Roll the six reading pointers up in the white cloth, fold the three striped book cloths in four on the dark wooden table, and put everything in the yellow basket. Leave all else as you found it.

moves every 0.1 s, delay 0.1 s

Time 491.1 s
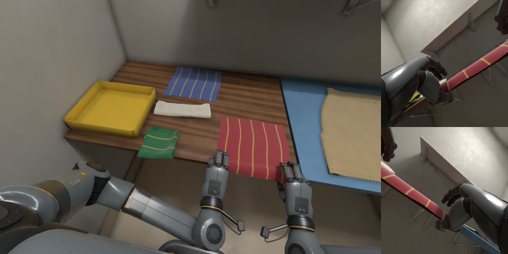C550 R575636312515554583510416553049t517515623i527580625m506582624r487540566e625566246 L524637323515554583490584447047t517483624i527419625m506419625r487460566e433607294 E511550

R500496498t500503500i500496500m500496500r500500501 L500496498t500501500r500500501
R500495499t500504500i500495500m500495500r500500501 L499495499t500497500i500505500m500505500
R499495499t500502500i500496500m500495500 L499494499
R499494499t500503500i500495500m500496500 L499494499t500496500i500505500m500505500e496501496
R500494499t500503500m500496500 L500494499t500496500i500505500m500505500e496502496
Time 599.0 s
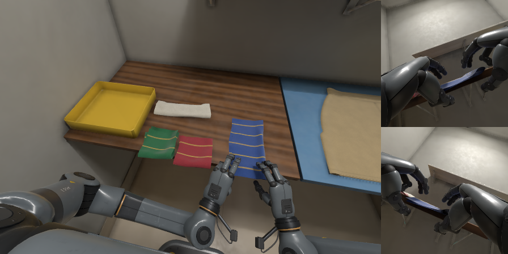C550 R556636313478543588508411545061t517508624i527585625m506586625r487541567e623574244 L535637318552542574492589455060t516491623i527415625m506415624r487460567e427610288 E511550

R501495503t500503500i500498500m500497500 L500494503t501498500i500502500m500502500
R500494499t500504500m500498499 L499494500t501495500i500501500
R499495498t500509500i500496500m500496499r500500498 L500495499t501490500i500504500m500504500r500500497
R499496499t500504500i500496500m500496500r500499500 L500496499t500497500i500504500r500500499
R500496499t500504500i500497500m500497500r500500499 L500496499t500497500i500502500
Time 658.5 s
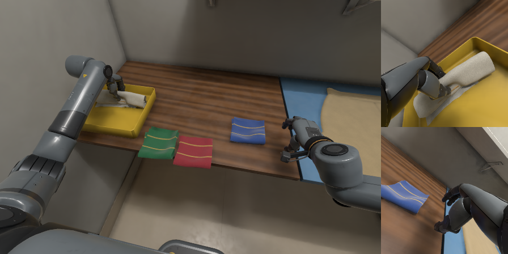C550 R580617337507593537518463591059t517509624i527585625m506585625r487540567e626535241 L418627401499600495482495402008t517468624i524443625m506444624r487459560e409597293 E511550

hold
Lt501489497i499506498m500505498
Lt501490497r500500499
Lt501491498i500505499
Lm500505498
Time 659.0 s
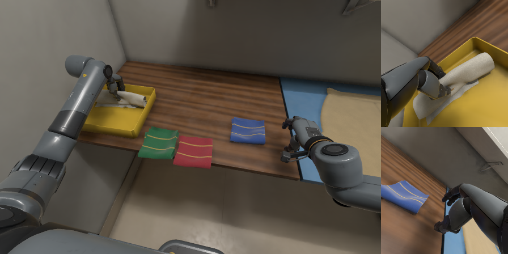C550 R580617337507593537518463591059t517509624i527585625m506585625r487540567e626535241 L418627401499600495482495402009t516468624i524443625m506444625r487459560e409597293 E511550

Lt501490497i500506498
Lt501488497i499507498m500506498
Lt501489497m500505498r500499499
Lt501491497i500505498
Lr500500501
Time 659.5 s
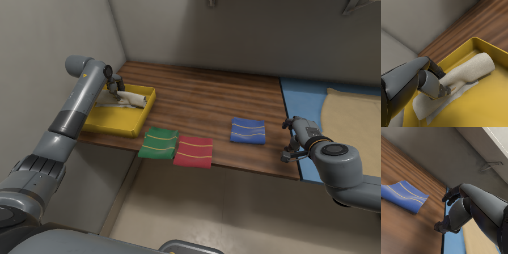C550 R580617337507593537518463591059t517509624i527585625m506585625r487540567e626535241 L418627401499600495482495402008t516468624i524443625m506444625r487458559e409597293 E511550

hold
Lt501490498
hold
hold
hold
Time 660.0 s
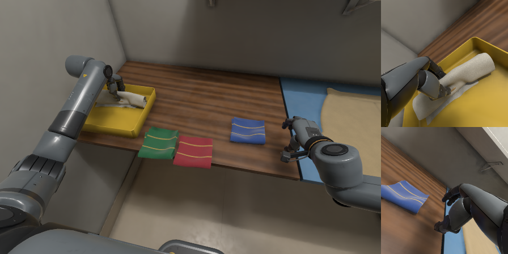C550 R580617337507593537518463591059t517509624i527585625m506585625r487540567e626535241 L418627401499600495482494402008t516469624i524443625m506445624r487458560e409597293 E511550

hold
hold
L500500500m500504499r500500501
L500499500t501492498i500503499m500502499r500501502
Lt501499499i500496500m500495500r500501505
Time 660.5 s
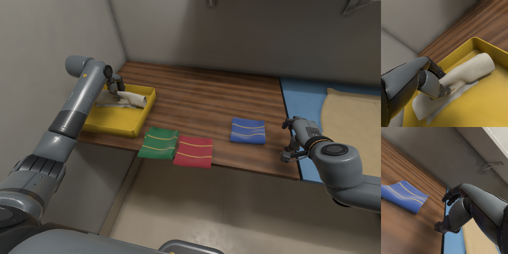C550 R580617337507593537518463591059t517509624i527585625m506585625r487540567e626535241 L418627401499600495482494402008t516468624i524443625m506445625r487458560e409597293 E511550

L500499500t501498500i500497500r500501505
Lt500504500i501491500m500490500r500501505
L500498499t500507500i501490500m500490500
Li501493500m500494500
Lt500503500i500498500
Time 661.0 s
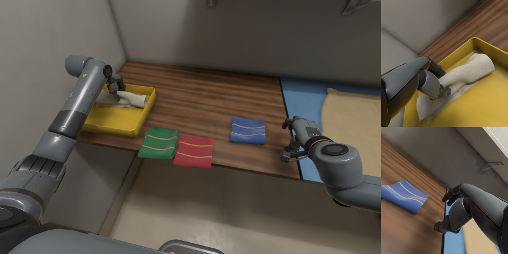C550 R580617337507593537518463591059t517509624i527585625m506585625r487540567e626535240 L418626401499600495482495402019t517471624i525435625m506435625r487460566e409597293 E511550

hold
Lt500501500i500499500m500498500
Lt500502500i500497500m500497500
hold
Lt500502500
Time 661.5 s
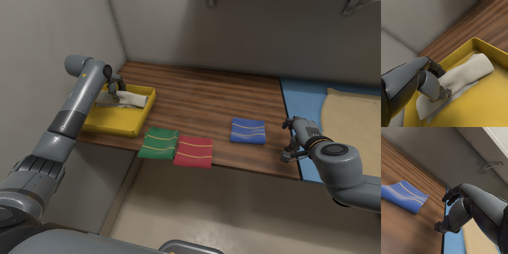C550 R580617337507593537518463591059t517509624i527585625m506585625r487540567e626535240 L418626401499600495482495402027t517475624i525431625m506431625r487460567e409597293 E511550

Lt500502500i500499500m500499500
Lt500503500i500498500m500497500
L500499499i500498500
hold
hold
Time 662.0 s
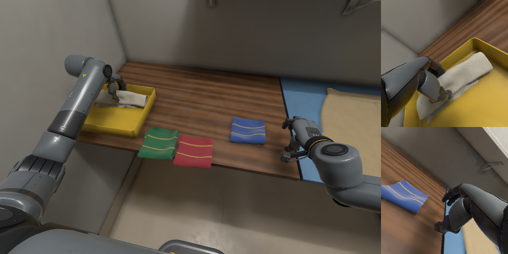C550 R580617337507593537518463591059t517509624i527585625m506585625r487540567e626535240 L418626401499600495481495402033t517478624i526428625m506428625r487460567e409597293 E511550

hold
Lt500502500i500498500m500499500
Lt500504500i500497500m500497500
L500499500t500502500i500498500m500499500
L500498499t500505500i500496500m500496500
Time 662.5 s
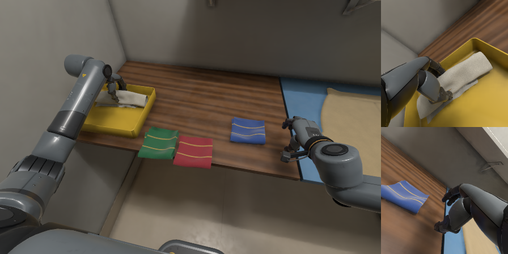C550 R580617337507593537518463591059t517509624i527585625m506585625r487540567e626535240 L418626400499600495482495402039t516481624i526426625m506425625r487460567e409597293 E511550

Lt500502500i500498500m500499500
L500498499t500506500i501494500m500494500
L500498499t500501500i500499500m500499500
L499497499t500506500i501494500m500494500
L499497500
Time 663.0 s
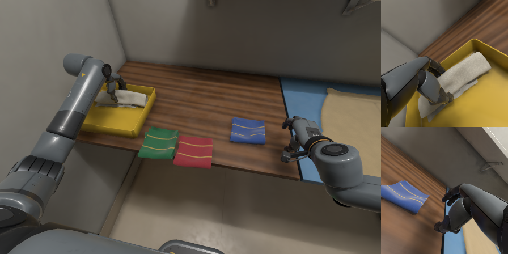C550 R580617337507593537518463591059t517509624i527585625m506585625r487540567e626535240 L418625400499600495482495402048t516485624i526421625m506421625r487460567e409596292 E511550

L500495500
L500493499i500499500
L500490498
L500487498
L499485498
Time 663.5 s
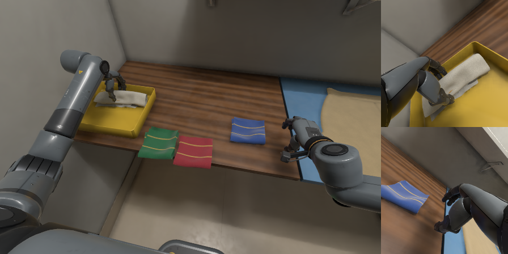C550 R580617337507593537518463591059t517509624i527585625m506585625r487540567e626535240 L418621399499600495482495402056t516490624i527417625m506417625r487460567e408596293 E511550

L499485498
L500485498
L500484498
L500485498
L500487498
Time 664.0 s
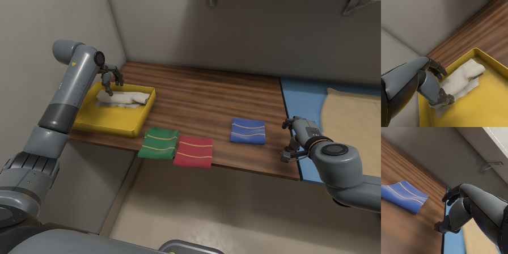C550 R580617337507593537518463591059t517509624i527585625m506585625r487540567e626535240 L418613399499600495482495402056t516490624i527417625m506417625r487460567e407594294 E511550

L499489498
L499492499
hold
L500499500
hold
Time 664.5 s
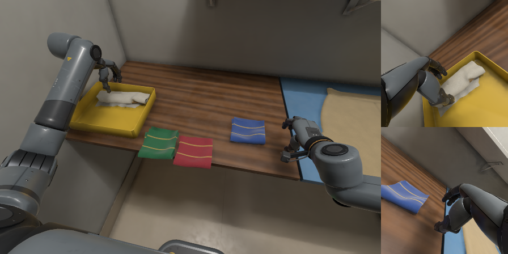C550 R580617337507593537518463591059t517509624i527585625m506585625r487540567e626535241 L418609398499600495482495402056t516490624i527417625m506417625r487460567e406592294 E511550

hold
hold
hold
hold
hold
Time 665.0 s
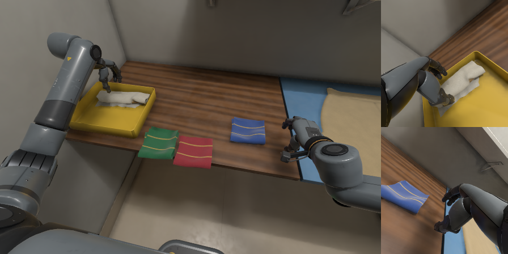C550 R580617337507593537518463591059t517509624i527585625m506585625r487540567e626535241 L418609398499600495482495402056t516490624i527417625m506417625r487460567e406592294 E511550

hold
hold
hold
hold
hold
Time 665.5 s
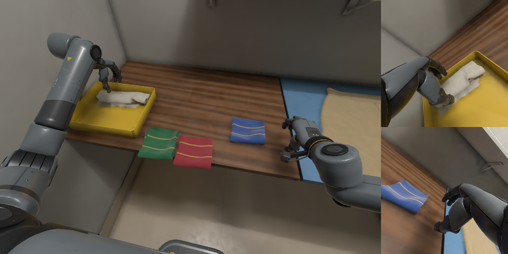C550 R580617337507593537518463591059t517509624i527585625m506585625r487540567e626535240 L418609398499600495482495402056t516490624i527417625m506417625r487460567e406592294 E511550

hold
hold
hold
hold
hold
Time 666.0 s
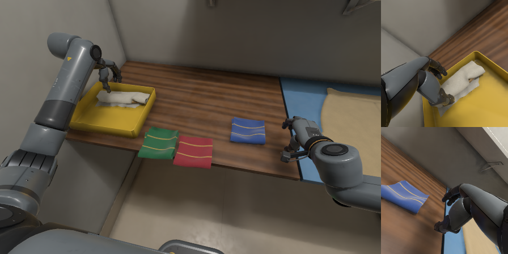C550 R580617337507593537518463591059t517509624i527585625m506585625r487540567e626535240 L418609398499600495482495402056t516490624i527417625m506417625r487460567e406592294 E511550

hold
hold
hold
hold
hold
